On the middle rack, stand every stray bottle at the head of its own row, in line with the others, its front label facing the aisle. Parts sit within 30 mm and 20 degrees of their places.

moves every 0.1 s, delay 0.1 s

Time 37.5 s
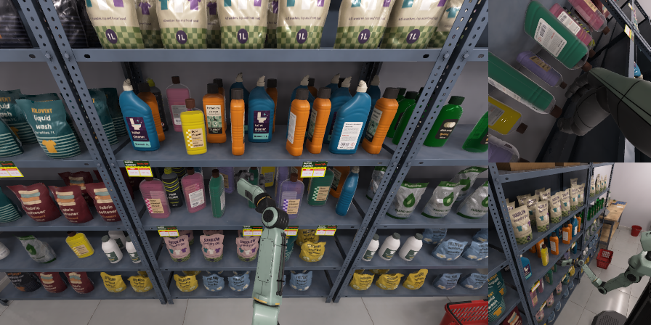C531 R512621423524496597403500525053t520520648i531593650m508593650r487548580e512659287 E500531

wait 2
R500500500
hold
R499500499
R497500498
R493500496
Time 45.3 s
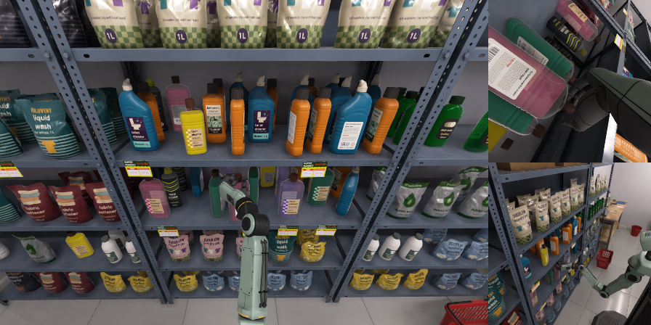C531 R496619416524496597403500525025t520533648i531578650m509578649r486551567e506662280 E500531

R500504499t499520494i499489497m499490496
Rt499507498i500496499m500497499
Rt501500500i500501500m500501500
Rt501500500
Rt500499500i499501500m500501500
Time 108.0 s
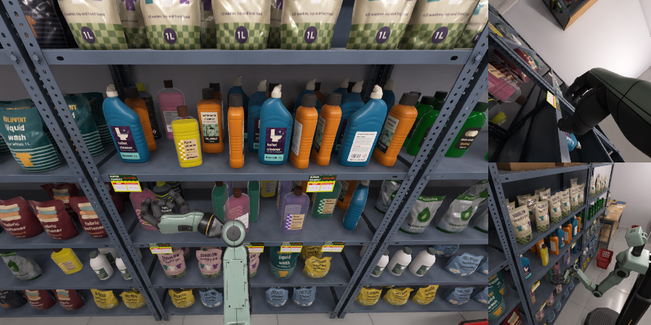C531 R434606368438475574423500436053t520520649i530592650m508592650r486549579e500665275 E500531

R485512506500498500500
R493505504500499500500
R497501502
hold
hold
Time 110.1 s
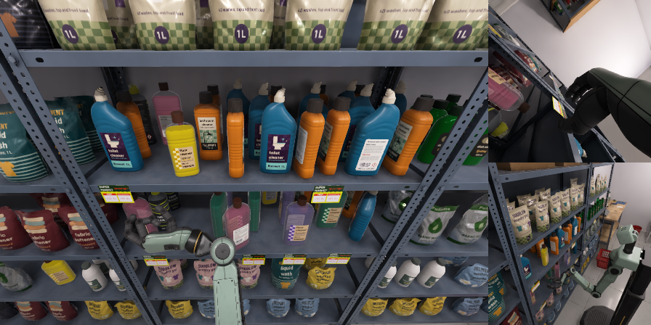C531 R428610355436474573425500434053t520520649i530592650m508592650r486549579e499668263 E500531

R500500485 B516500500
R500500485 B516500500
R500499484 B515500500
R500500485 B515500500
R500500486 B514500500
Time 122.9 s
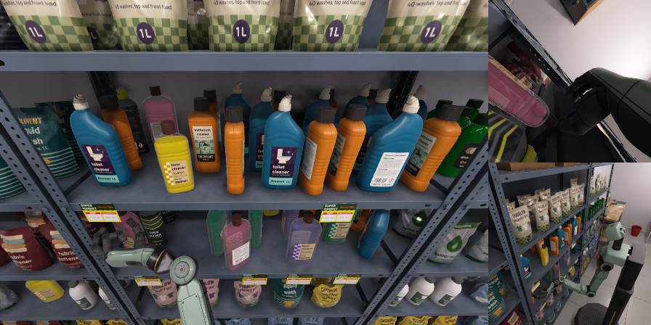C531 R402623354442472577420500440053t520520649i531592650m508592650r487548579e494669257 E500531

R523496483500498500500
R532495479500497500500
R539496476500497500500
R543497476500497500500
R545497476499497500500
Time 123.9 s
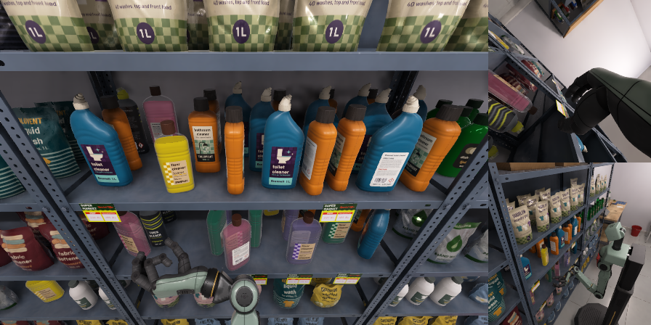C531 R444620331436479574425500434053t520520649i531592650m508592650r487548579e502671236 E500531

R548499494496505496500
R549500499496506496500
R550500502496507497500
R550501506496508498500
R549501509496509498500
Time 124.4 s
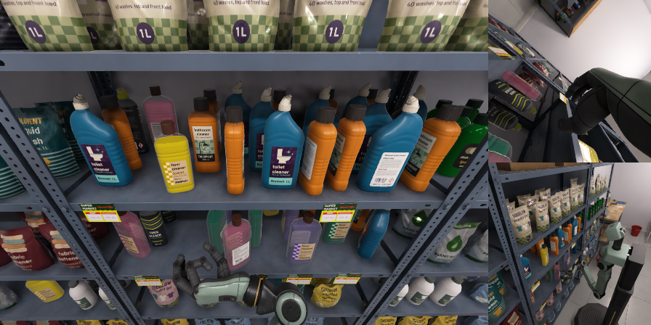C531 R472620330442489581419500442053t520520649i531592650m508592650r487548579e501671236 E500531

R546501513496509498500
R543501517496509498500
R535501520498508498500
R525501521499507499500
R515500516499505500500
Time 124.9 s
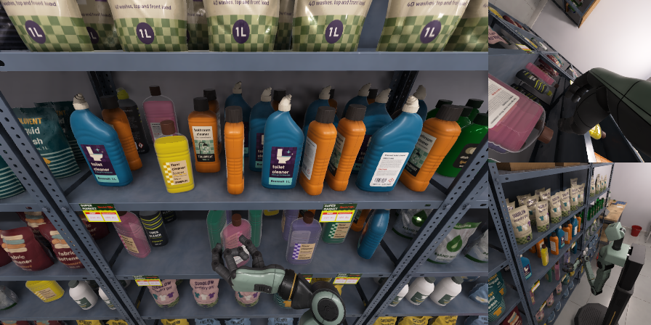C531 R495621338455495589411500455053t520520649i531592650m508592650r487548579e507670246 E500531

R507499510
R503500505
hold
R500500500
hold
hold
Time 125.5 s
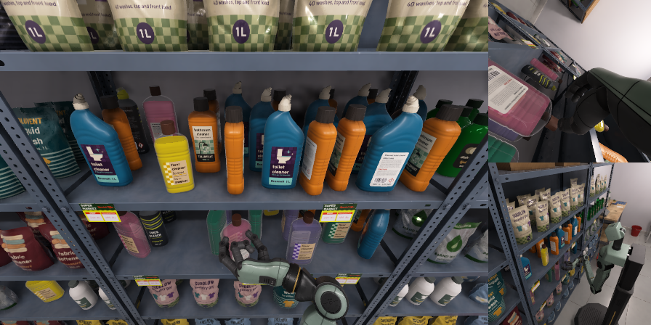C531 R498621342457496590410500457053t520520649i531592650m508592650r487548579e509670249 E500531

R500500502
R500500505
R500500511500501500500
R499500518
R498500523500502500500
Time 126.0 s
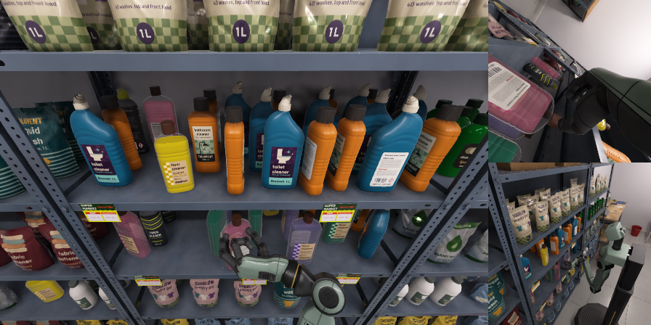C531 R498621346458496591409500458053t520520649i531592650m508592650r487548579e510670250 E500531

R499500526t500502500i500497500m500498500
R499500524500502499500t500505500i500494500m500495500
R498499520t500508500i500491500m500492500
R499499513500501500500t500510500i500490500m500490500
R499499506t500511500i500489500m500489500
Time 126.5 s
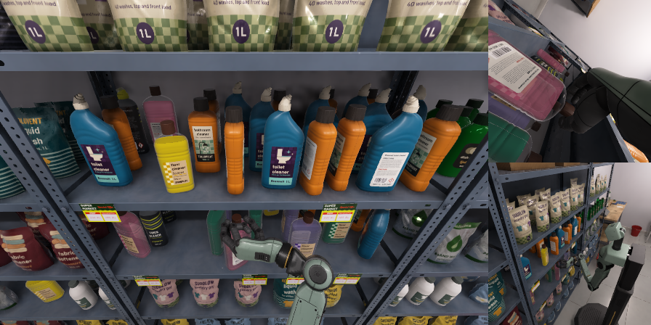C531 R497621359461496592408500461040t520526649i531585650m508586650r487548579e513669258 E500531

R500500502t500511500i500493500m500493500
Rt500504500i500498500m500498500
Rt500503498i499495498m500497498
Rt501514495i498489496m499491496r500500497
Rt502524492i498484495m499486495r500500496
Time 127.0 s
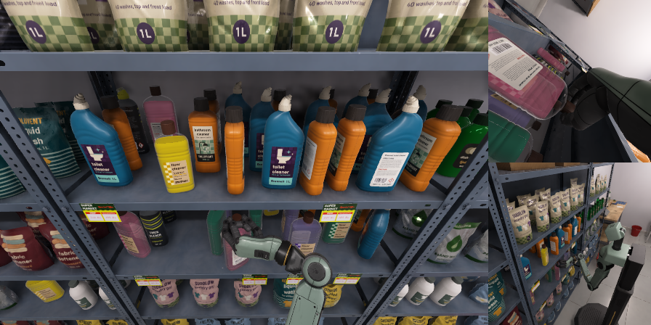C531 R497621360461496592408500461028t520532649i531579650m508579650r487548579e514668259 E500531

Rt503528491i498484495m499486495
Rr500500497
R500497500r500500497
R500493500r500500497
R499491498r500501497
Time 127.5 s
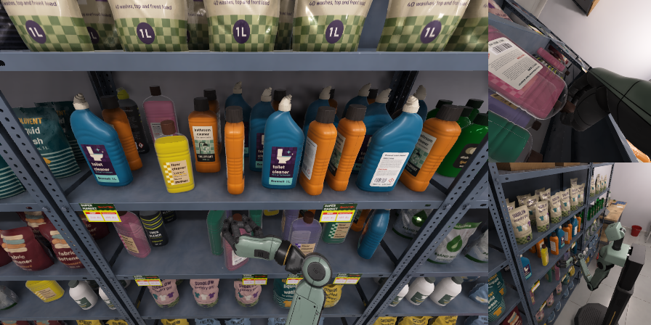C531 R497620360461497592408500461025t521533648i531577650m508577649r487548574e514668259 E500531

R498490495501499500500t501527491r500501497
R496492491501497500500
R494493487501496500500t499528491r500501497
R490495482500495501500
R486497477500493501500
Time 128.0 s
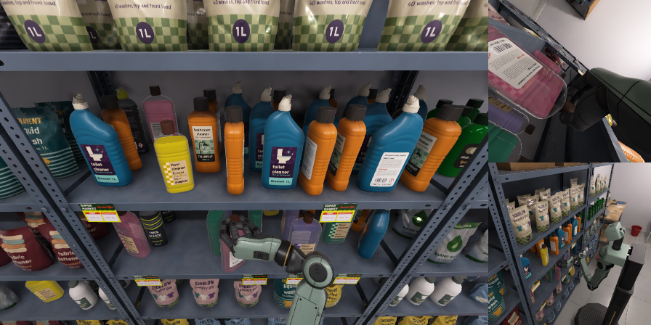C531 R495617355457496590410500457025t521533648i531577650m508577649r486550569e514668259 E500531

R482498473500491500500r500502499
R479498472500491500500
R475499472500491500500
R472499473500491500500
R470498478500491501500
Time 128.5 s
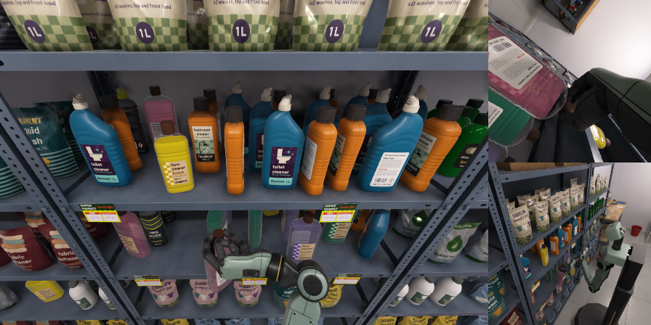C531 R482617340443497582418500443025t521533648i531577650m508577649r486552568e510669253 E500531

R470498485500493501500
R470499494500496500500
R470499504
R470498513501500500500
R471498521501502500500
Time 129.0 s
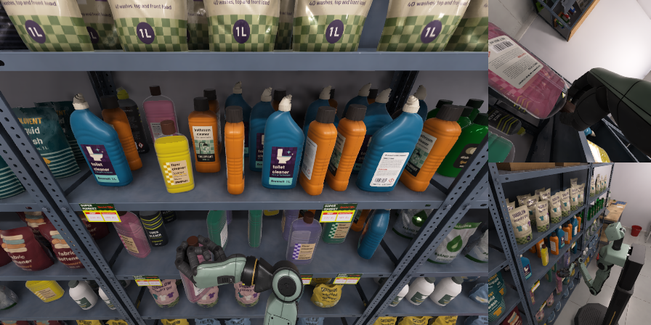C531 R465618336437497577423500437025t521533648i531577650m508577649r486552568e506670249 E500531

R474498529500505500500
R476498536500507501500t498528491
R478498541501508501500
R480498545501508500500
R484498545500509500500
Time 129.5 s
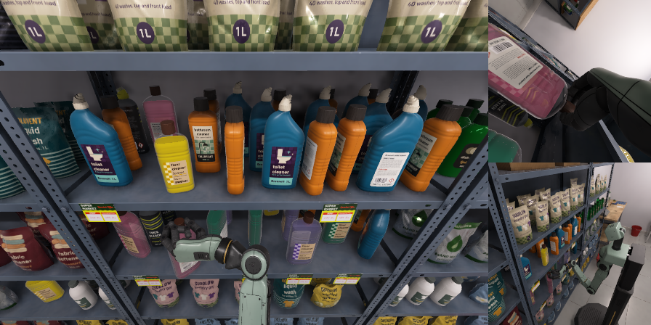C531 R451618355446496584416500446025t521533648i531577650m508577649r486552568e504669256 E500531

R487498542500509500500
R490497536501507500500
R493497530501506500500
R495498524500505500500
R497498518500504500500
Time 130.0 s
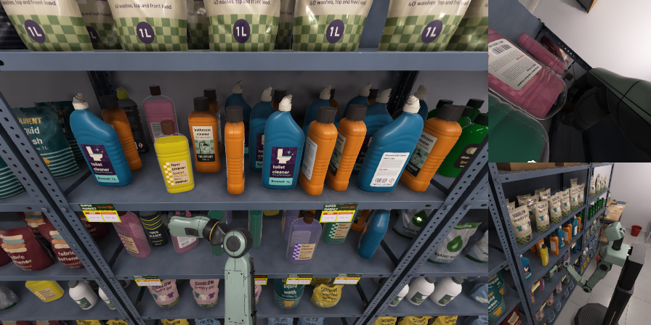C531 R445618376457496590410500457025t520533648i531577650m508577649r486552568e501667268 E500531

R499499512
R500501506501502500500
R501503502
R501503500
R500503499
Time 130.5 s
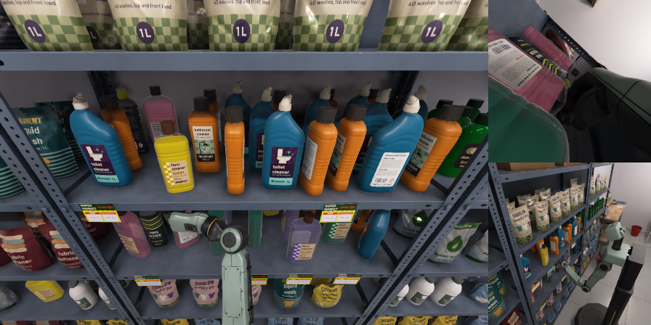C531 R445620381460496592408500460025t520533648i531577650m508577649r486552568e500666270 E500531

R500504499t498522493i498488497m500491496
Rt499509498i499496499m500496499
Rt501500500i501500500m500499500
Rt501499500i501500500m499500500
Rt501499500i500501500
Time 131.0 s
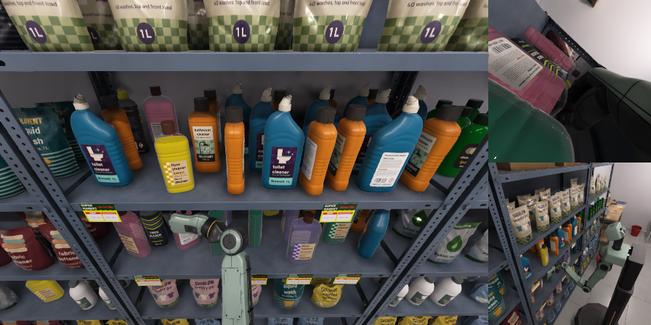C531 R444621381460495592408500460028t520532649i531579650m508579650r486552568e500666269 E500531

Rt500499500m500500499
Rt500498500i500502499m500502499
Rt500496500i500504499m500504499
Rt500497500
Ri500504500
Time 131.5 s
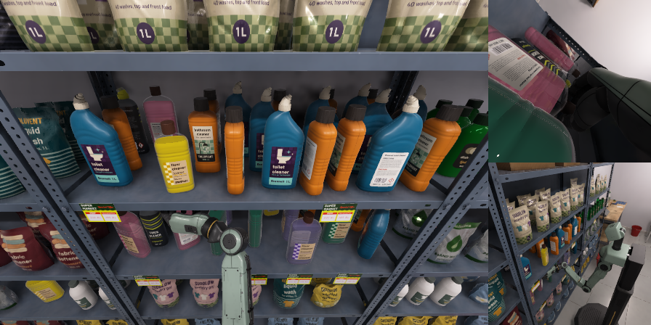C531 R445621381460496592408500460034t520529648i531582649m508582649r486552568e500666269 E500531

Rt500499500i500504500m500502500r500499502
Rt500495500i500508500m500505501r500497507
Rt500492500i500509500m501508500r500497508
Ri500506500m501507500r500498508
Ri500502500r500499505
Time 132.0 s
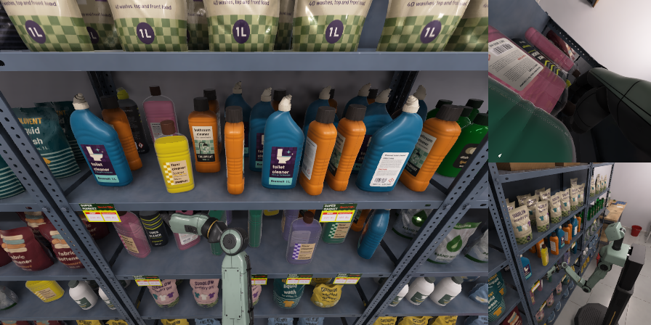C531 R445621381460496592408500460049t520522648i531592649m508590649r487549575e500666269 E500531

Rr500500503
Rr500500502
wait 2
R500500497
R501500494
R501501488499499500500
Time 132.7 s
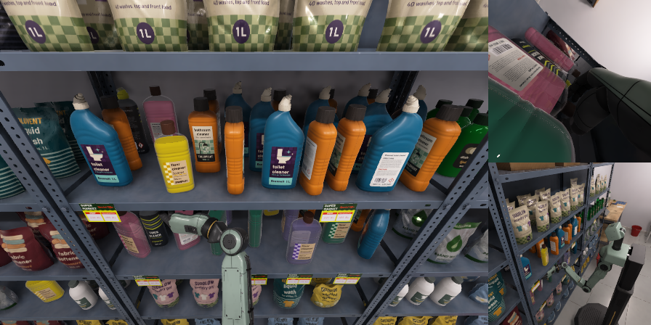C531 R445621380460496592408500460053t520520648i531593649m509592649r487548580e500666269 E500531

R502501482
R502500476500499500500
R502500473500498500500
R503500474500497500500
R503500478
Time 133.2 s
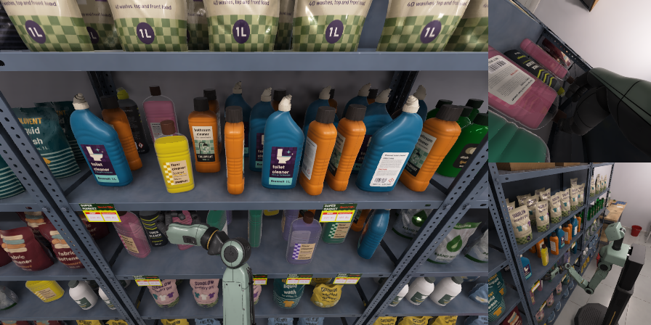C531 R445622369458497591409500458053t520520648i531593649m509592649r487548580e501669261 E500531

R502500486500499500500
R501500492
R501500497500499500500
hold
hold
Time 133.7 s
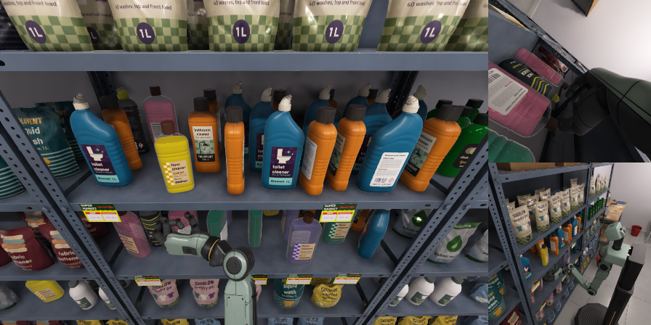C531 R446622362456497590410500456053t520520648i531593649m509592649r487548580e502670255 E500531

hold
R497500500
R493501500501500501500
R485501499503499501500
R476502499504498502500
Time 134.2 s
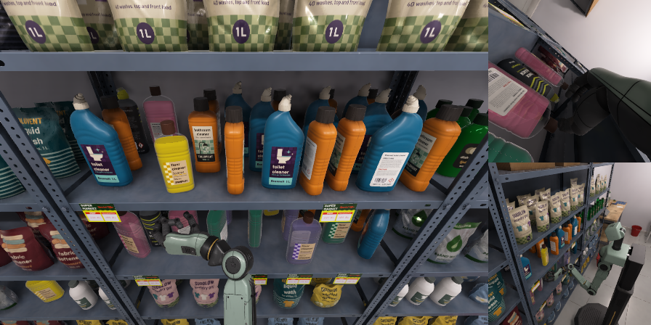C531 R445622362456496590410500456053t520520648i531593649m509592649r487548580e502670255 E500531

R466503499505497503500
R459504499506497503500
R457504499506497503500
R458503498506496503500
R464503498506497503500
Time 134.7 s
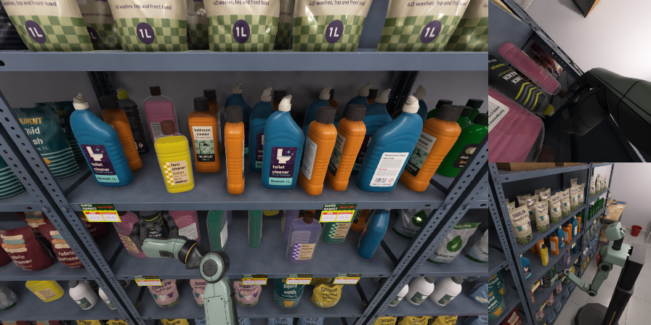C531 R426623362452485587412500452053t520520648i531593649m509592649r487548580e499670254 E500531

R472503499504498503500
R483501499502498502500
R491500499502498501500
R496500500
hold
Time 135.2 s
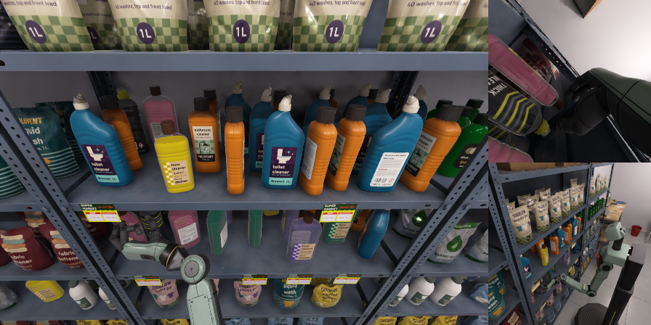C531 R412624361450477583414500448053t520520648i531593649m509592649r487548580e496669256 E500531

hold
hold
R504499498499499499500i500501500
R508499495499498499500t500505500i500498500m500498500r500500499
R517498490498495498500t500501500i500500501m500499500r500500501
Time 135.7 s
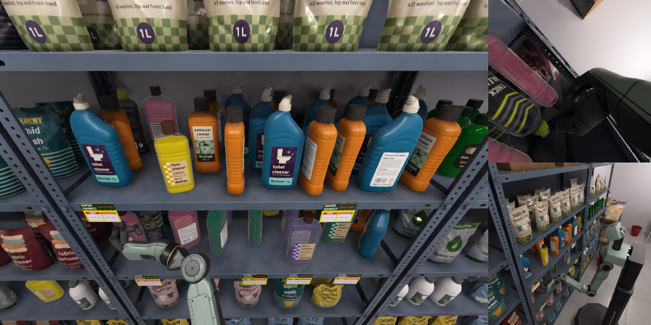C531 R413623360449477583415500447053t520520648i531593649m509592649r487548580e496669256 E500531

R527497486496492497500t500503500i500499500r500499500
R536496481495489496500t500499500i500499500r500500501
R542495476494486496500
R544493474493486495500
R542489473494486494500
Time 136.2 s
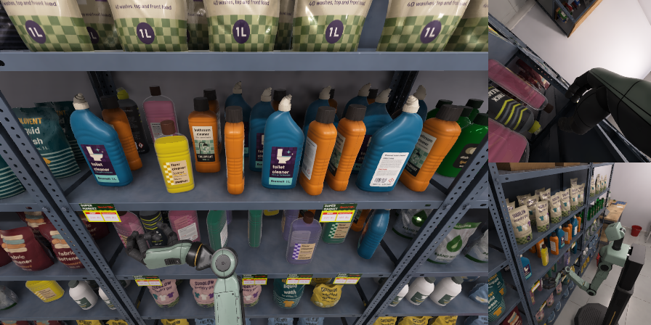C531 R430622349432488572427500431050t520522649i531591650m509591649r487548580e500669256 E500531

R534481471496487496500
R525473471498490497500
R513464474499493498500
R503456478500494500500
R495451485500495500500
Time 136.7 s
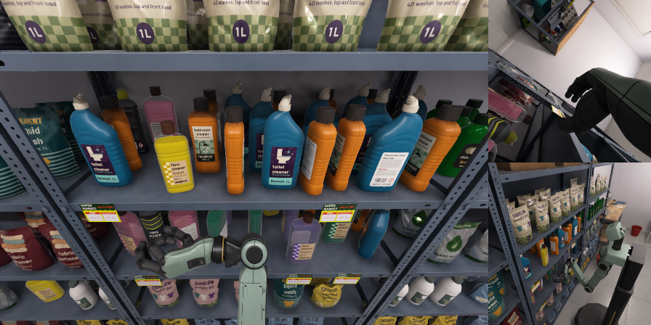C531 R444608333419497559441500419050t520522649i531591650m509591649r487548580e504668265 E500531

R490449491500497500500
R487450495500498501500
R485450498
R484449499
R484449500
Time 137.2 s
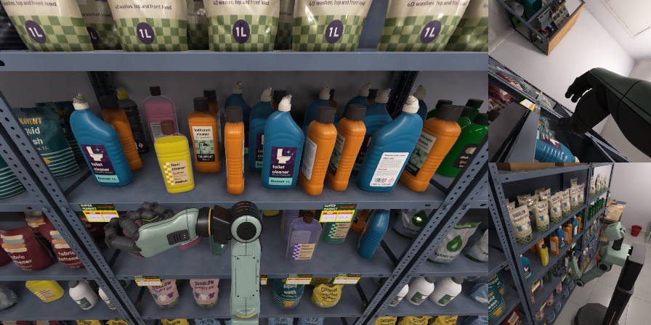C531 R437580329417497555445500417050t520522649i531591650m509591649r487548580e503658289 E500531

R483451503501501501500
R480452506501503501500
R477454511500506501500
R475457515500509501500
R473461520501512500500
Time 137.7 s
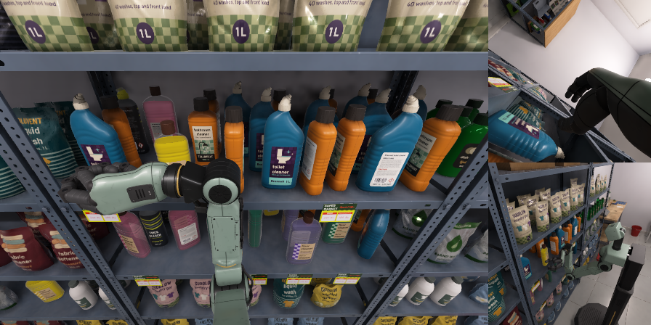C531 R426553333421497561439500421050t520522649i531591650m509591649r487548580e493637314 E500531

R472464524501514500500
R471466525500515501500
R472469525500515501500
R477476524501513500500
R482485522501511500500
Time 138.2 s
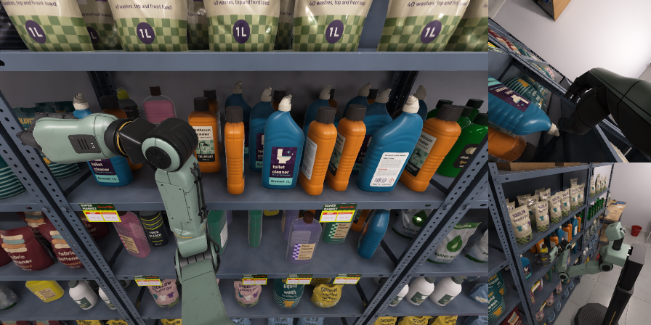C531 R411533347439496579421500439050t520522649i531591650m509591649r487548580e472617324 E500531

R489492517500507500500
R494497510500504500500
hold
R500501501
hold
